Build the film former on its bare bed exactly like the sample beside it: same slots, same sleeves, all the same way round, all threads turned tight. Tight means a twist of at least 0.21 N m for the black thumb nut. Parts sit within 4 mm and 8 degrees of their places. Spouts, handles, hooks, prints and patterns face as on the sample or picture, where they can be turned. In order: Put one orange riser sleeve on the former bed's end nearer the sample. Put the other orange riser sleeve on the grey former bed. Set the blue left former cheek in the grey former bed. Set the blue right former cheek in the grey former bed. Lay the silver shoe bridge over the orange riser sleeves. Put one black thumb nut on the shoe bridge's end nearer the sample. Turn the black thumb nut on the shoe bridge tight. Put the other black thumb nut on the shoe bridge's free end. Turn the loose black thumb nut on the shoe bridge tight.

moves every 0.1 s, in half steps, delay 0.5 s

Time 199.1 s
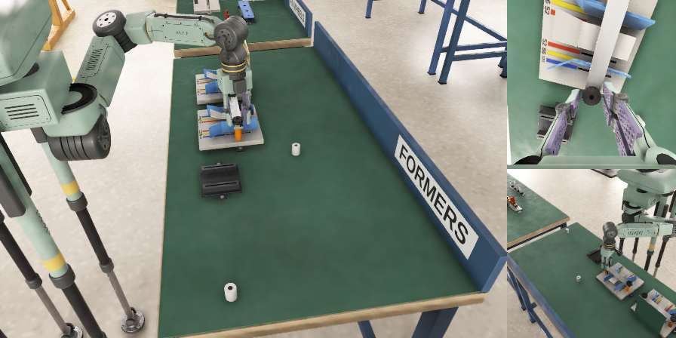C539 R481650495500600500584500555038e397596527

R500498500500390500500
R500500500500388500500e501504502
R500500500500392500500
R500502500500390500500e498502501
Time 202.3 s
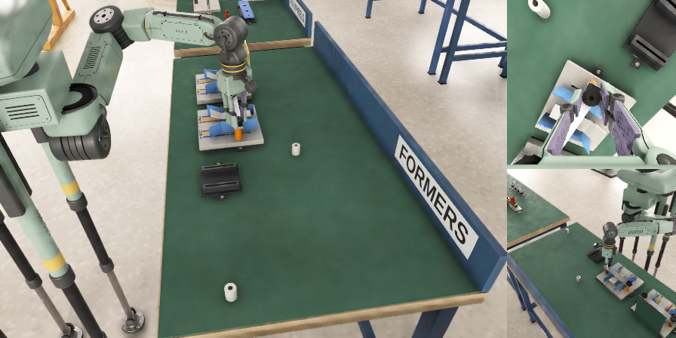C539 R481651495500600500413500452029e396596526

R500500500500608500500e504512502
R500500500500612500500e502500499
R500500500500610500500e500500500
R500500500500612500500e499494498
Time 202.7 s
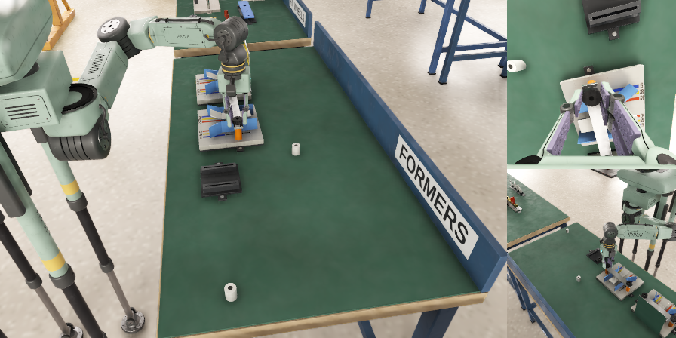C539 R481651495500600500402500518029e398602529

R500500500500612500500e503504501
R500500500500610500500e502498499
R502500499500612500500e502498499
R502500499500612500500e502496499
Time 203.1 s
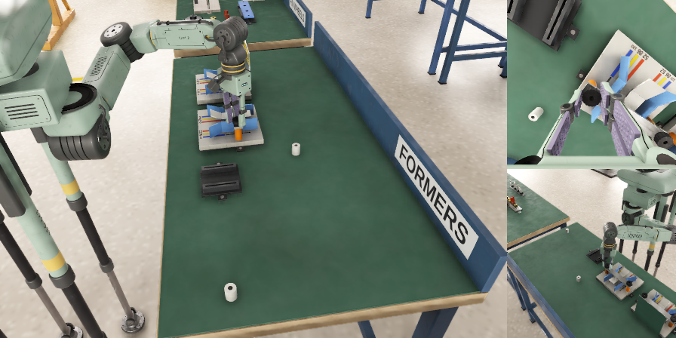C539 R481651495500600500442500581029e399606530

R502500499500610500500e499492498
R502500499500612500500
R502500499500612500500e502498499
R502500499500610500500e497494499
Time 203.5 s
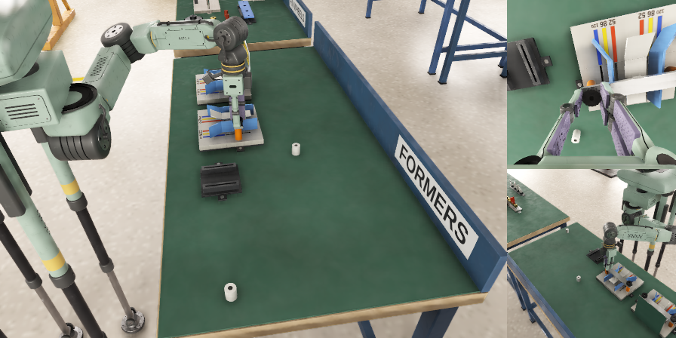C539 R481651495500600500526500597029e399606529

R501500497500610500500e503504501
R501500497500612500500e500500500
R501500497500612500500e500500500
R501500497500612500500e503504501
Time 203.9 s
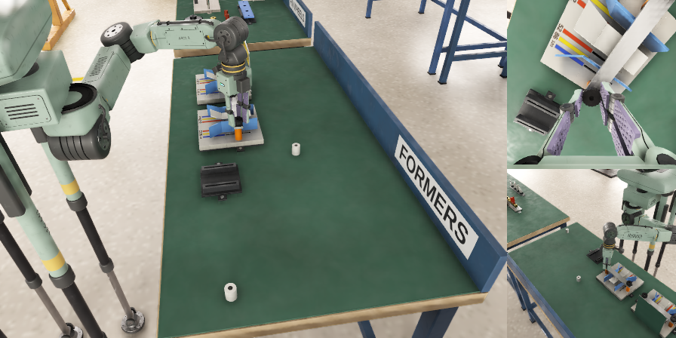C539 R481651495500600500586500551029e399607530

R501500497500612500500e500500500
R501500497498612501500e503504501
R499500498500610500500e502500499
R499500498500610500500e500500500
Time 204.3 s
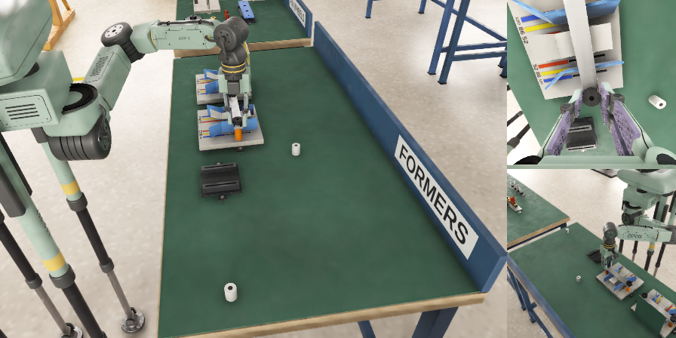C539 R481651495500600501597500477029e399606529

R499500498500610500500e506510501
R499500498500602500500
R499500498500586500500e509524504
R499500498500558500500
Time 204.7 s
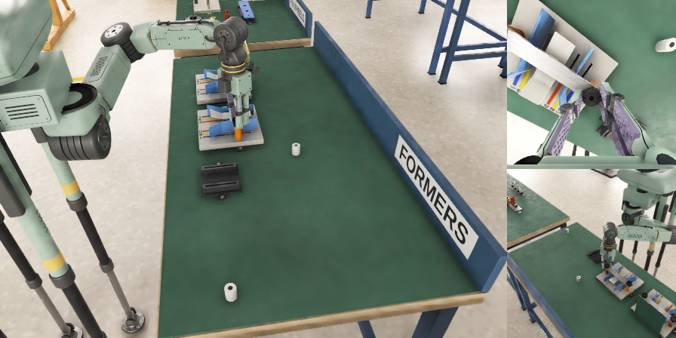C539 R481651495500600500553500415029e399607530

R499500498500528500500
hold
hold
R499500498501500502510
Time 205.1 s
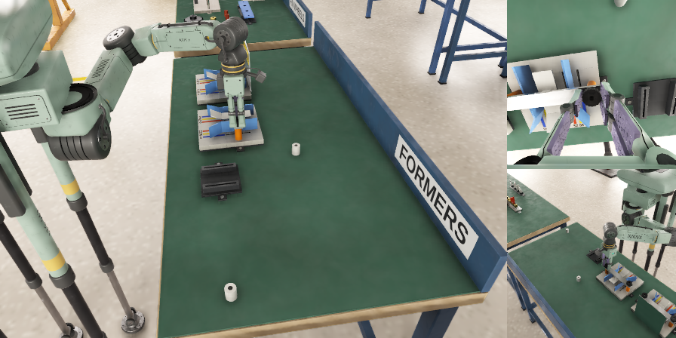C539 R481651495501600500492500400029e400609530

R499500498501500502509
R499500498500498500500
hold
R498500501500496500500
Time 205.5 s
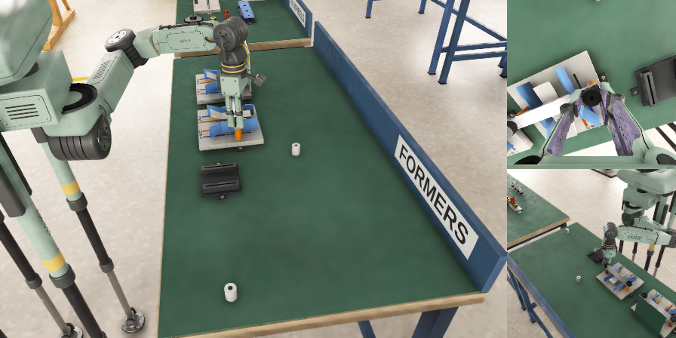C539 R481651495501600500473500404029e400611531

R500500500500480500500
R500500500500460500500e496486498
R501500502500434500500
R500500500500414500500e491470494
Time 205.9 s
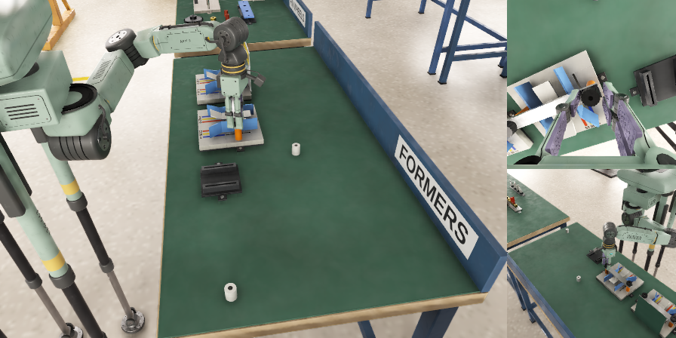C539 R481651495500600500473500404038e401611530

R500500500500404500500
R500500500500404500500e490464492
R500498500500418500500
R498500501500436500500
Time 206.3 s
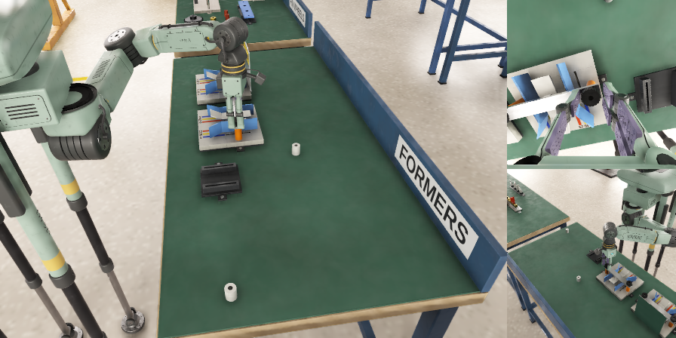C539 R481651495500600500500500400038e400609530

R498500501500462500500e495488496
R500500500
hold
hold
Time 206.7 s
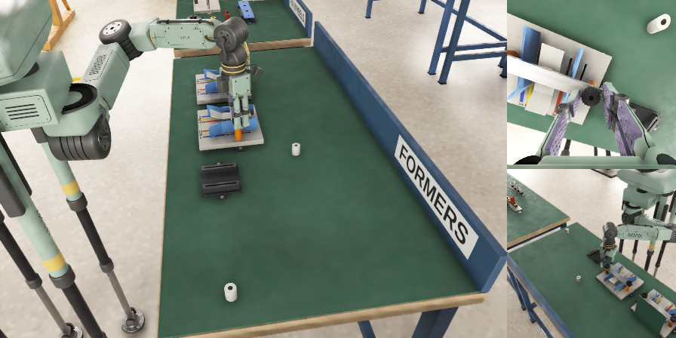C539 R481651495500600501560500420038e398602529

R500500500500500500486
hold
hold
hold
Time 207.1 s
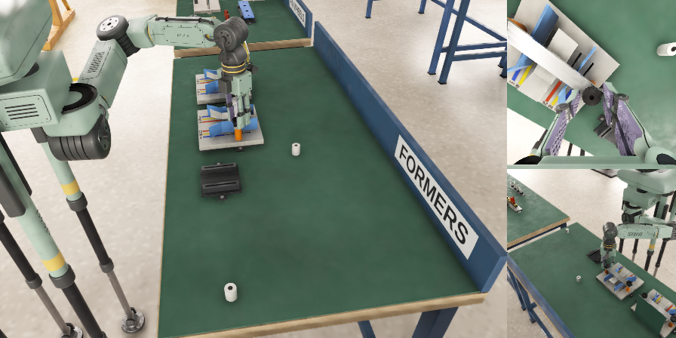C539 R481651495500600501572501431038e398601528

hold
hold
R500500500500502500500
R500500500500516500500
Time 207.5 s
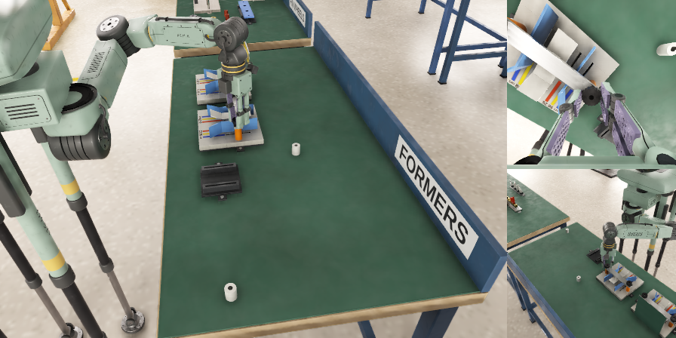C539 R481651495500600501572501431029e398601528

R502500499500534500500e502512503
R502500499500544500500
R502500499500544500500
R500500500500530500500
Re500500500
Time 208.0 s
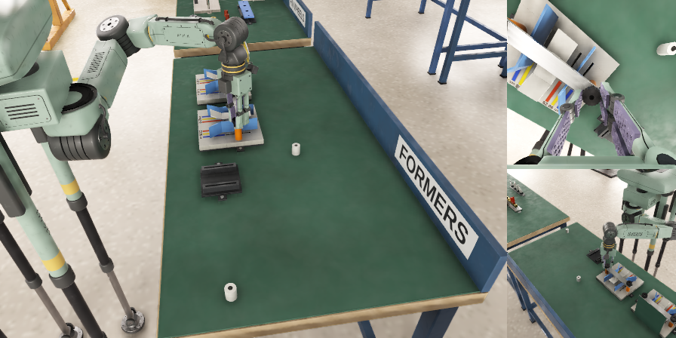C539 R481651495500600501570501428029e398601528

hold
hold
R502500499500514500490
R502500499500530500500
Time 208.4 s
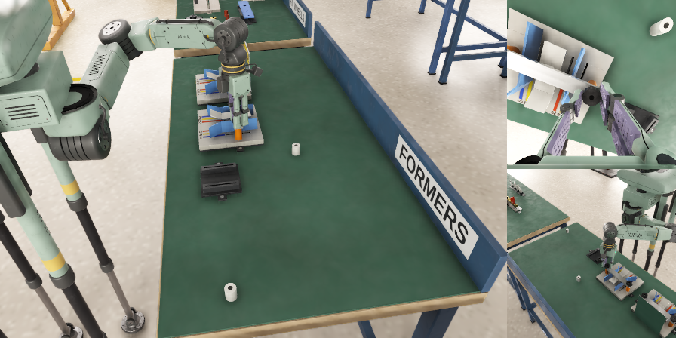C539 R481651495500600501547501412029e399605529

R502500499500536500500
R502500499500538500500e502510503
R502500499500538500500
R502500499500536500500
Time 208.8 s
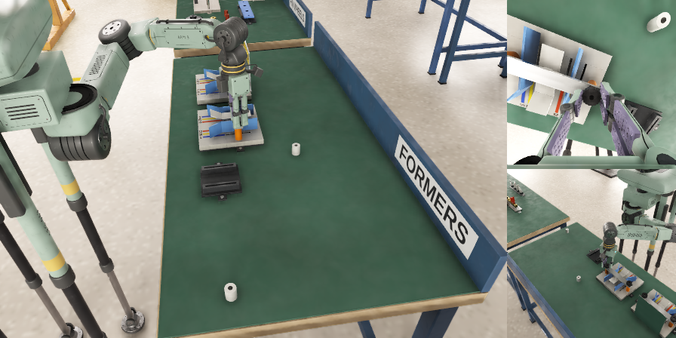C539 R481651495500600501544501410029e399604529

R502500499500526500500
hold
hold
R502500499500504500523
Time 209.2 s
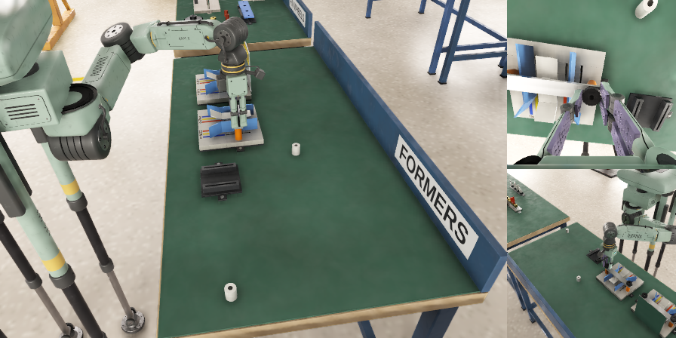C539 R481651495500600501521501402028e399607530

hold
hold
hold
hold
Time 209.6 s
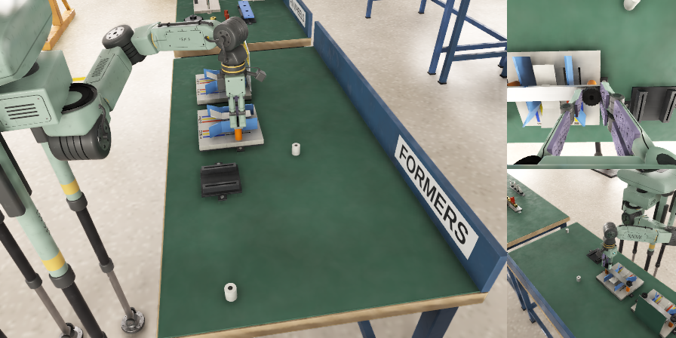C539 R481651495500600500511500401028e400608530

hold
hold
R500496500
R499486498
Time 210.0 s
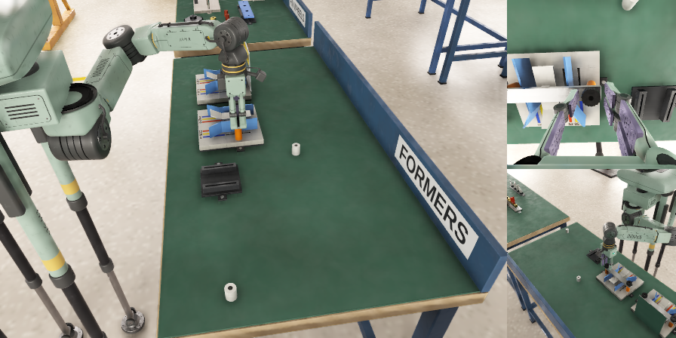C539 R481651495500600500510500400051e400608530

R499468498e497478495
R497448499501500497500e496472493
R493430497505500492500e487464491
R489422493508500486500e477462491
R482420490512500481500e466462491
R479422490512500478500e459466491
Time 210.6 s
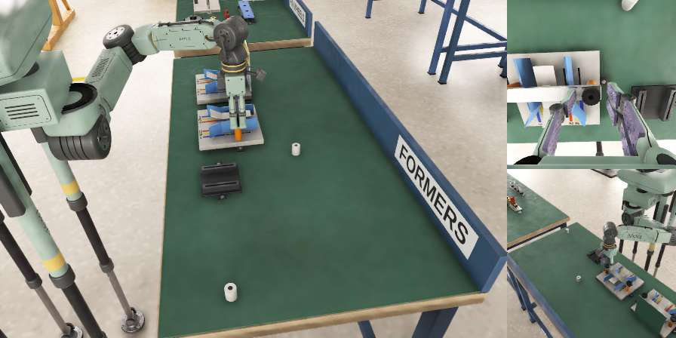C539 R481649495500600500509500400052e400607530

R479432490512500478500
R482448490510500482500
R490468495507500489500
R496484498
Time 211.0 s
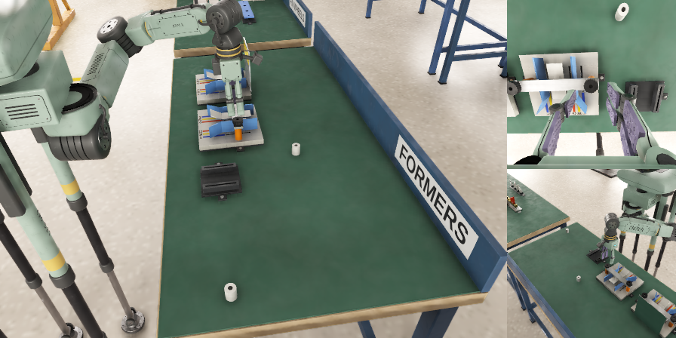C539 R479635494507600504509503401052e395599528

hold
R500498500500500500500
hold
hold
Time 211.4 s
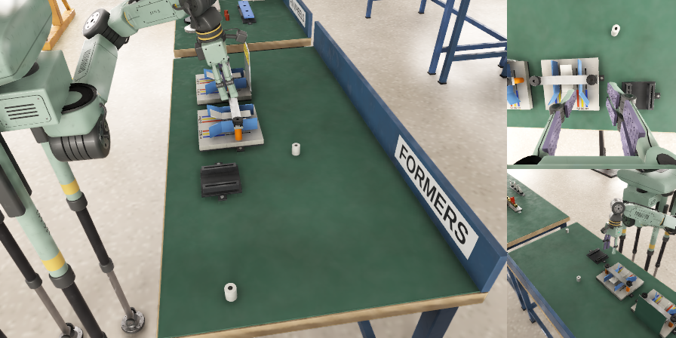C539 R475622492521597512510510401052e389595526

hold
hold
hold
hold
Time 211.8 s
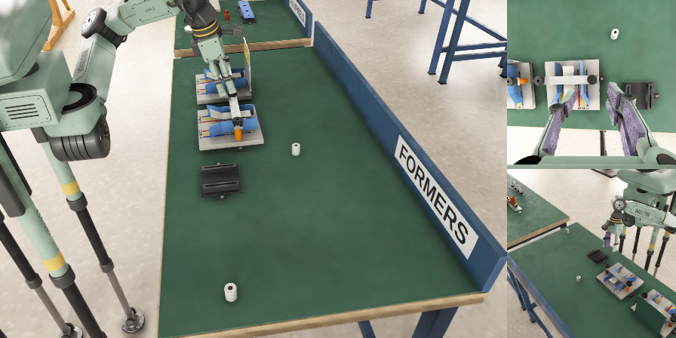C539 R475621492522597513510511401052e389595526

hold
hold
hold
hold
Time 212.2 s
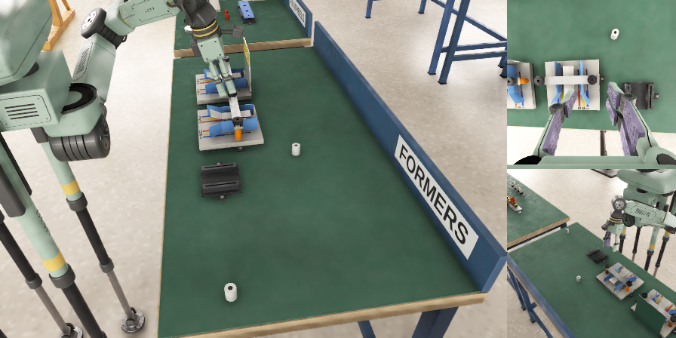C539 R475621492522597513510511401052e389595526

hold
hold
hold
hold
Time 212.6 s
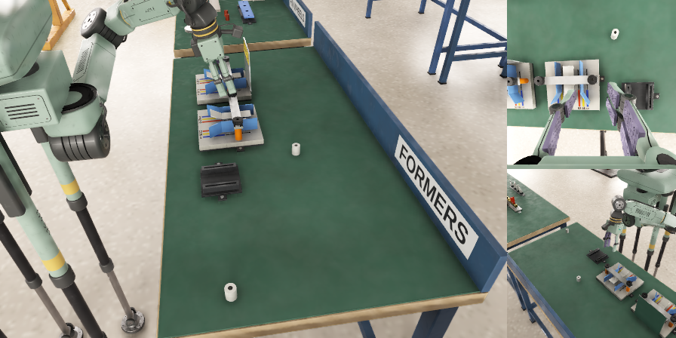C539 R475621492522597513510511401052e389595526

done
